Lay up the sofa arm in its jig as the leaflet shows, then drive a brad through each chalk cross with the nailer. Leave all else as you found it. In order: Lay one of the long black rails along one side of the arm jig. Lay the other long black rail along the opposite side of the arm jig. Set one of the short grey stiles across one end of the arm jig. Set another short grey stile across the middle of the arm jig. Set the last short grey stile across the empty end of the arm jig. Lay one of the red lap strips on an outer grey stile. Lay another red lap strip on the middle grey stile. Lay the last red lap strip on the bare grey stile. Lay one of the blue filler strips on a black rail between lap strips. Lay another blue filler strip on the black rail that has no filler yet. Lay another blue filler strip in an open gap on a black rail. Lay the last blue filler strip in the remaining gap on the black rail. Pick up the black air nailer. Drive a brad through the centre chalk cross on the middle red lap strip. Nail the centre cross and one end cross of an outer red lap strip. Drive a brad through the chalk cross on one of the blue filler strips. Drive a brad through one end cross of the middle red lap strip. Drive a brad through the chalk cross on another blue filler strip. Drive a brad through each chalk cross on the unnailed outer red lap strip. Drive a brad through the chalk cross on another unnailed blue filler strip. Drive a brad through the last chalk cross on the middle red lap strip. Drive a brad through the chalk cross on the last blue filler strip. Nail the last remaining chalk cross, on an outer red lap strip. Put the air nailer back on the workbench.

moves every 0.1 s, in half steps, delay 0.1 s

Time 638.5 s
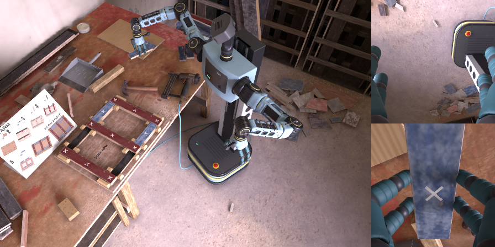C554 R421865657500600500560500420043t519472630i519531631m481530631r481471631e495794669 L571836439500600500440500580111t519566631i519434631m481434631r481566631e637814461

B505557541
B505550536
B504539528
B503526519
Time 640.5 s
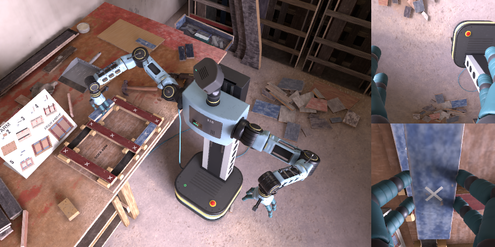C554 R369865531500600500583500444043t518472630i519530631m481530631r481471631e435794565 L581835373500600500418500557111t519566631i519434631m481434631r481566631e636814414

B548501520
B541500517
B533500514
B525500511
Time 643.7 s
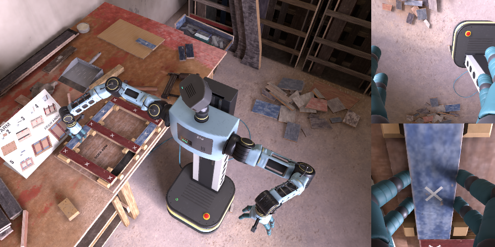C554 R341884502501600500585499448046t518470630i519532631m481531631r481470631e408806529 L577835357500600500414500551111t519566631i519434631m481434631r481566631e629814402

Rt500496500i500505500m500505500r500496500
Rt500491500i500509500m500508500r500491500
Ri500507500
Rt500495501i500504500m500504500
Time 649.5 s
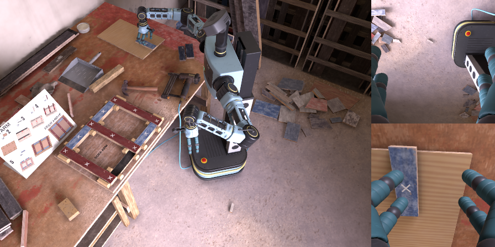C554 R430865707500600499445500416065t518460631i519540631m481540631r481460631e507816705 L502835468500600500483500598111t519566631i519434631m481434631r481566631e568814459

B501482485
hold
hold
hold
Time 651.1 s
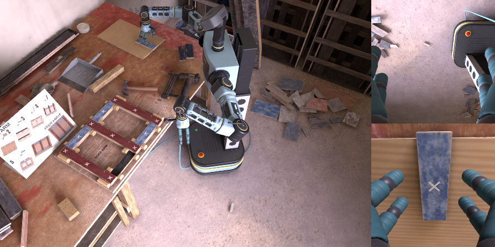C554 R430879714500600500443500418065t518460631i519540631m481540631r481460631e506821709 L496835476500600500486500599111t519566631i519434631m481434631r481566631e564814463

R503562498
R502534499
R502516499
hold
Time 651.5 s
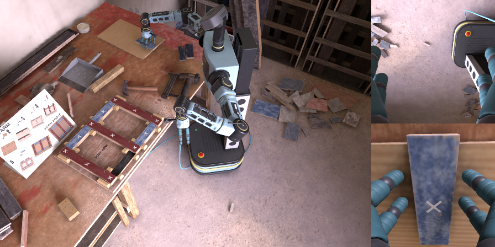C554 R430889714500600500443500418065t518460631i519540631m481540631r481460631e505824709 L496835476500600500486500599111t519566631i519434631m481434631r481566631e564814463

Rt500506500i500494500m500494500r500506500
Rt500512500i500488500m500488500r500512500
Rt500512500i500488500m500488500r500512500
Ri500493500m500492500r500508500
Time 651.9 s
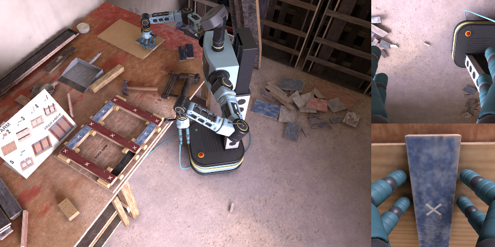C554 R430889714500600500443500418050t518468631i519533631m481533631r481467631e505824709 L496835476500600500486500599111t519566631i519434631m481434631r481566631e564814463

Rt500510498i500484497m500485497r500515497
R502500499t500523492i500464486m500464486r500535487
Rt500535484i500449471m500449471r500550472
Rt500535484i500449470m500449470r500549471
hold
Rt500533485
Rr500548472
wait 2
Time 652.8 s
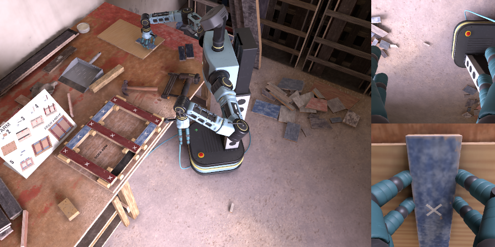C554 R430889714500600500443500418043t518471630i519530631m481530631r481471630e506824709 L496835476500600500486500599111t519566631i519434631m481434631r481566631e564814463

E508502
E531509
E564519
E595529
E614534
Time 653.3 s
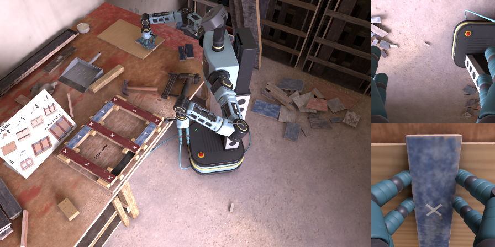C554 R430889714500600500443500418043t518471630i519530631m481530631r481471630e506824709 L496835476500600500486500599111t519566631i519434631m481434631r481566631e564814463

E615535
E597529
E564519
hold
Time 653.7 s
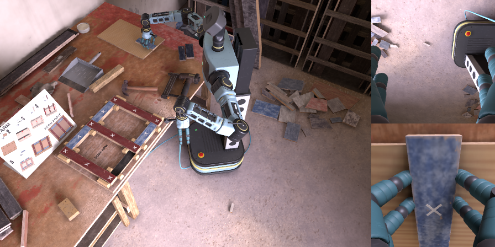C554 R430889714500600500443500418043t518471630i519530631m481530631r481471630e506824709 L496835476500600500486500599111t519566631i519434631m481434631r481566631e564814463

hold
hold
hold
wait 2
R502486500
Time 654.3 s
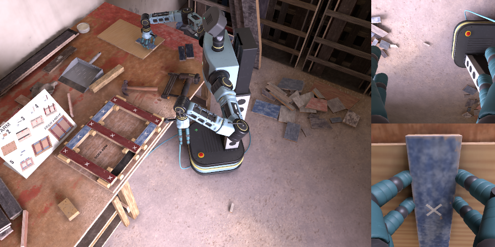C554 R430889714500600500443500418043t518471630i519530631m481530631r481471630e506824709 L496835476500600500486500599111t519566631i519434631m481434631r481566631e564814463

R502468500
R502436500
R502408498
R503390496500498500500
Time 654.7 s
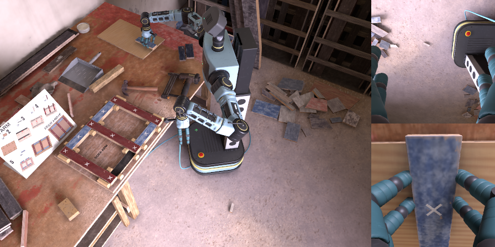C554 R430883714500600500443500418043t518471630i519530631m481530631r481471630e506821709 L496835476500600500486500599111t519566631i519434631m481434631r481566631e564814463

R504390488500494500500
R509414463500484500500
R513444433500474500500
R518470399500460500500
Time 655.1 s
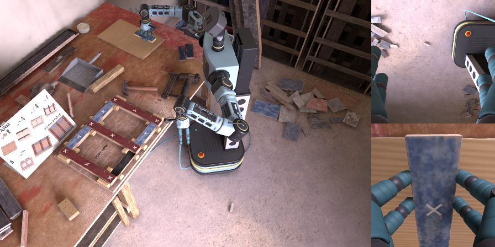C554 R430867711500600500447500415043t518471630i519530631m481530631r481471630e507818710 L496835476500600500486500599111t519566631i519434631m481434631r481566631e564814463

R521488376500450500500
R523496362500444498500
R524500356498442498500
R524500354498440500500
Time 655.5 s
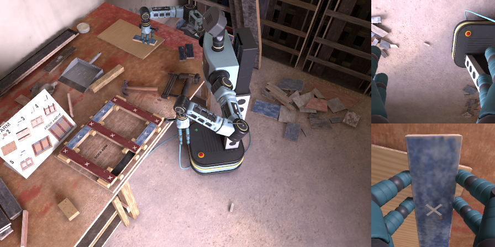C554 R433865692500600501472501404043t518472630i519530631m481530631r481471630e506819710 L496835476500600500486500599111t519566631i519434631m481434631r481566631e564814463

R524500354498440500500e466520481
R524500354498440500500
R524500352498440500500
R524500352498440500500
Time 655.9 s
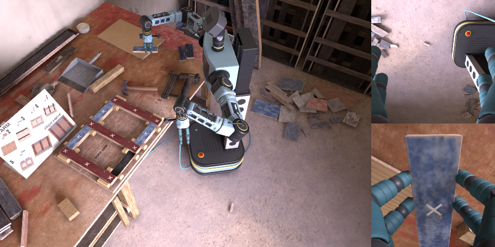C554 R437865668500600501505501400043t518472630i519530631m481530631r481471630e500823706 L496835476500600500486500599111t519566631i519434631m481434631r481566631e564814463

R522500352498442500500
R524500354498442500500
R524498356498442500500e429524432
R524498356498440500500e427508427
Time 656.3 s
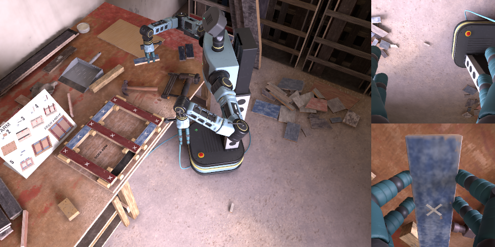C554 R440865644500600500537500407043t518472630i519530631m481530631r481471630e489829697 L496835476500600500486500599111t519566631i519434631m481434631r481566631e564814463

R524498356500440500500t500533486i500449469m500449469e427492425
R524498356500442500500e427480417
R523498358498442500500e431476412
R523500358498442500500e437484403
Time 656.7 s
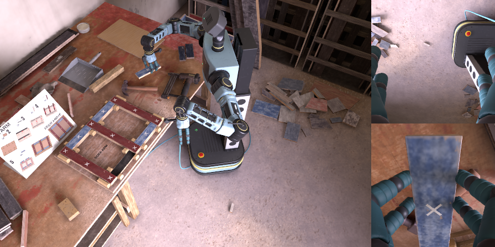C554 R444865620500600501566501425043t518471630i519530631m481530631r481471630e477827683 L496835476500600500486500599111t519566631i519434631m481434631r481566631e564814463

R523500358498442500500
R523500358498442500500
R524498356498440500500e457478383
R524498356498440500500e466472378
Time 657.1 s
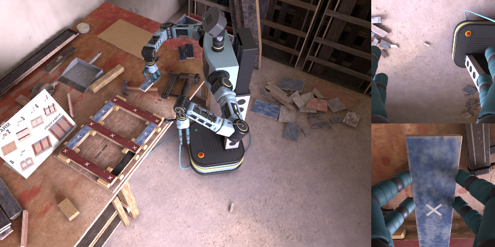C554 R447865596500600501587500450043t518471630i519530631m481530631r481471630e468825665 L496835476500600500486500599111t519566631i519434631m481434631r481566631e564814463

R523498358498442502500e476474378
R522498366498446502500e488482381
R521500378498450502500
R515498405498460502500
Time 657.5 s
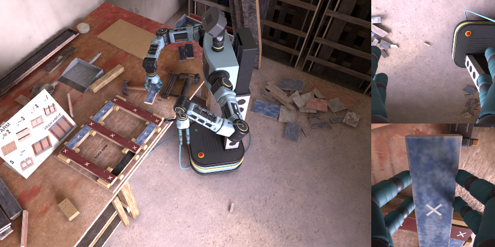C554 R450865573500600501598500481043t518471630i519530631m481530631r481471630e465821645 L496835475500600500486500599111t519566631i519434631m481434631r481566631e564814463

R511500433498472500500
R507498465496484499500
R504498484
hold
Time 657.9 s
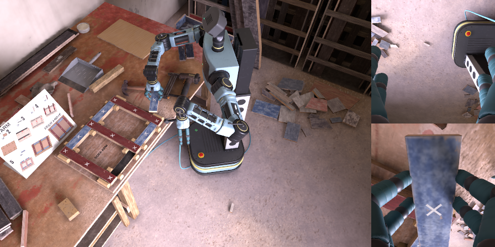C554 R452865562500600501600500496043t518471630i519530631m481530631r481471630e466820637 L496835475500600500486500599111t519566631i519434631m481434631r481566631e564814463

hold
hold
B500503497
B499511489
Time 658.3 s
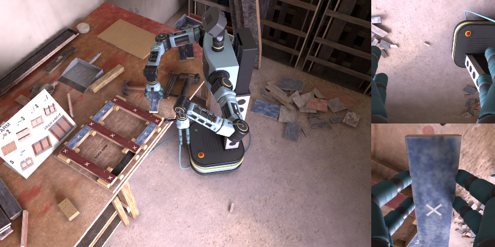C554 R452865562500600500600500497043t518471630i519530631m481530631r481471630e466820636 L496835476500600500486500599111t519566631i519434631m481434631r481566631e564814463

B498522477
B497532465
B496542456
B496549449
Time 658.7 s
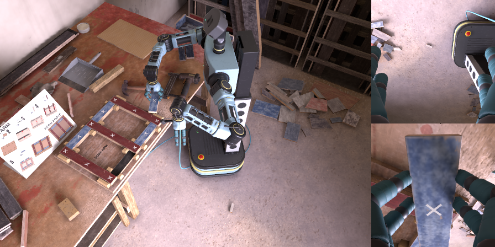C554 R452865561500600500599500489043t518471630i519530631m481530631r481471630e474820632 L490835471500600500494500600111t519566631i519434631m481434631r481566631e554814450

B496554443
B497556441
B497556441
B497553444
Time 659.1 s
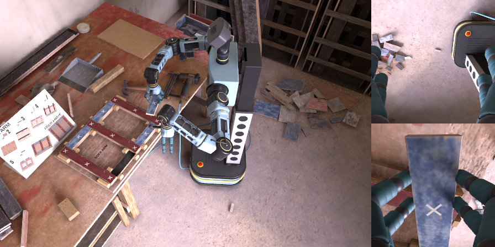C554 R453865555500600500596500472043t518471630i519530631m481530631r481471630e486820623 L474835460500600500511500599111t519566631i519434631m481434631r481566631e533814429

B496547449
B497539458
Rt500532487 B497530468
B498520479
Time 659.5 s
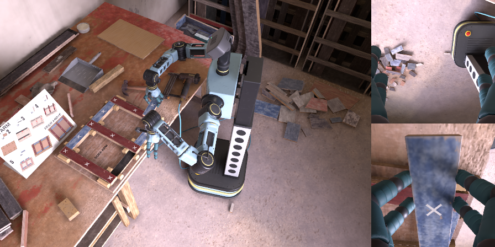C554 R452865552500600500591500459043t518471630i519530631m481530631r481471630e495821615 L460836455500600500525500597111t519566631i519434631m481434631r481566631e516814417

B499509490
hold
hold
B500500500
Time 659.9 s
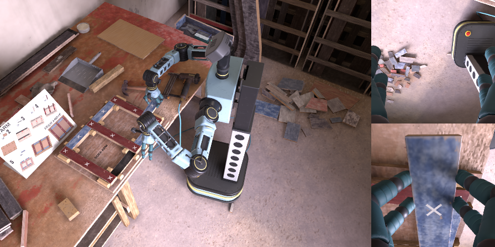C554 R452865551500600500590500456043t518471630i519530631m481530631r481471630e496821614 L457835455500600500528500596111t519566631i519434631m481434631r481566631e513814415

B500502500
hold
B501503500
B501503499
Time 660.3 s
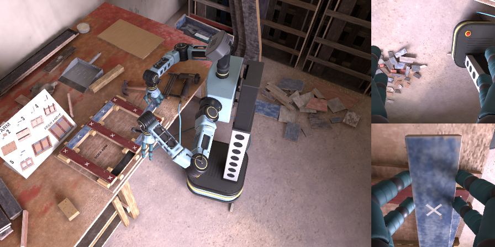C554 R452865550500600500590500456043t518471630i519530631m481530631r481471630e495820613 L457836453500600500528500596111t519566631i519434631m481434631r481566631e513814414

B500503499
B500503500
B501504500
B501504499
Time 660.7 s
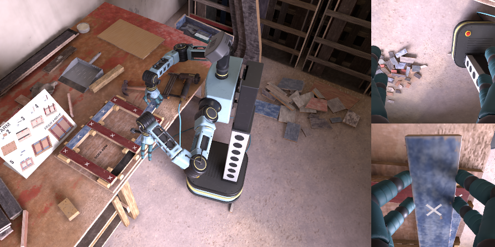C554 R451865550500600500590500456043t518471630i519530631m481530631r481471630e495820612 L456835453500600500528500596111t519566631i519434631m481434631r481566631e512814413

B500504499
B500504500
B501505500
B501505499
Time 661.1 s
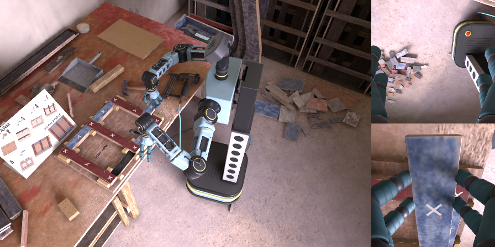C554 R451865548500600500590500456043t518471630i519530631m481530631r481471630e494820610 L455835452500600500528500596111t519566631i519434631m481434631r481566631e511814412

B500506499
B500506499
B500506500
B500505500
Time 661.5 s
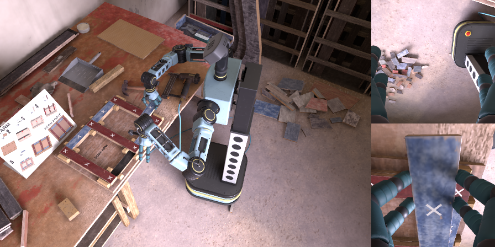C554 R449865547500600500590500455043t518471630i519530631m481530631r481471630e493820608 L454835450500600500529500596111t519566631i519434631m481434631r481566631e510814410

B500505500
B500505499
B500506499
B500506500
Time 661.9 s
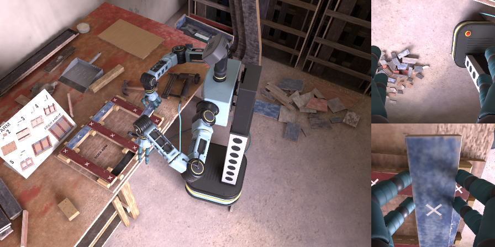C554 R449865545500600500589500455043t518471630i519530631m481530631r481471630e492820606 L453835448500600500529500596111t519566631i519434631m481434631r481566631e509814408

B500505500
B500504500
B501504499
B501505499
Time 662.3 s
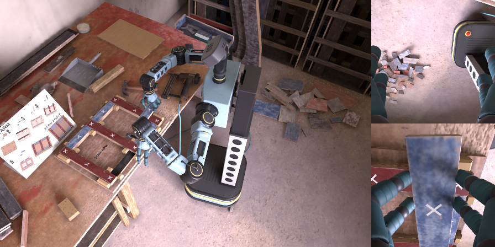C554 R448865543500600500589500455043t518471630i519530631m481530631r481471630e492820604 L452835446500600500529500596111t519566631i519434631m481434631r481566631e508814406

B501505500
B501505500
B501504499
B500504499
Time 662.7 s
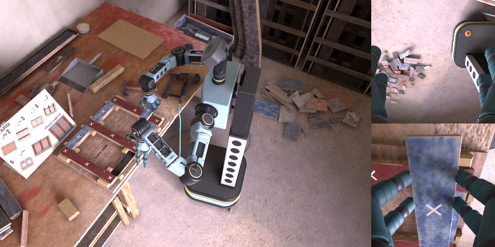C554 R447865541500600500589500455043t518471630i519530631m481530631r481471630e491820603 L451835444500600500529500596111t519566631i519434631m481434631r481566631e507814404

B500503499
B501503500
B501503500
hold
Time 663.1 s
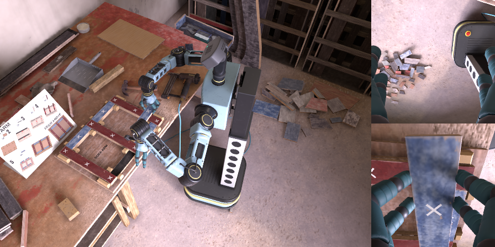C554 R447865540500600500589500455043t518471630i519530631m481530631r481471630e490820601 L450835443500600500529500596111t519566631i519434631m481434631r481566631e506814403

B500502499
hold
B501501500
hold
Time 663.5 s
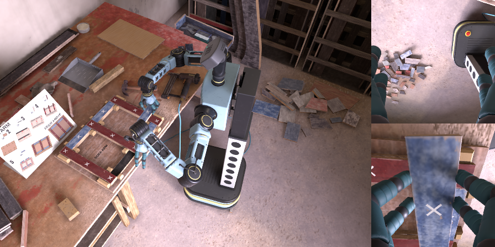C554 R446865539500600500589500455043t518471630i519530631m481530631r481471630e490820601 L450835442500600500529500596111t519566631i519434631m481434631r481566631e506814402

hold
B500503499
B501510498
B503519497
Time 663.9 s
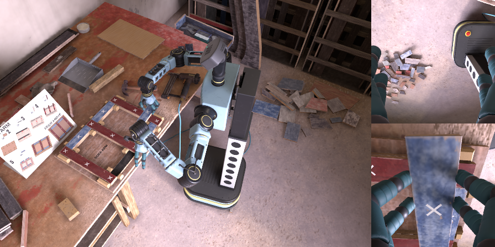C554 R446865539500600500589500455043t518471630i519530631m481530631r481471630e490820599 L450835442500600500530500596111t519566631i519434631m481434631r481566631e505814401

B504528496
Rt501532488i499449468m499449468r499548471 B505536495
B507543494
B508549493
